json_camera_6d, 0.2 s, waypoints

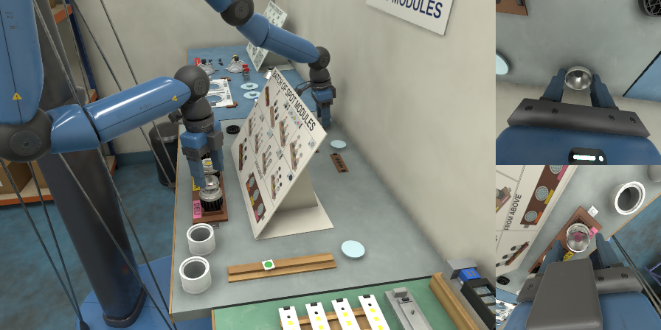R -93 20 849, 11 85 52, -51 50 -71, 64. L 272 -166 1270, 20 80 56, -12 -55 83, 48. Base. Camera 605, -4 -83 -56
{"right": {"position": [-0.093, 0.020, 0.849], "rotation": [0.856, 0.188, -0.481, -0.506, 0.496, -0.706], "gripper": 0.064}, "left": {"position": [0.272, -0.166, 1.270], "rotation": [-0.973, 0.231, 0.014, -0.118, -0.550, 0.827], "gripper": 0.048}, "base": [0.000, 0.000, 0.000]}

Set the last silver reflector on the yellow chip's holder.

{"right": {"position": [-0.072, 0.018, 0.818], "rotation": [0.894, 0.156, -0.420, -0.436, 0.513, -0.739], "gripper": 0.064}, "left": {"position": [0.273, -0.166, 1.270], "rotation": [-0.973, 0.232, 0.015, -0.119, -0.550, 0.827], "gripper": 0.045}, "base": [0.000, 0.000, 0.000]}
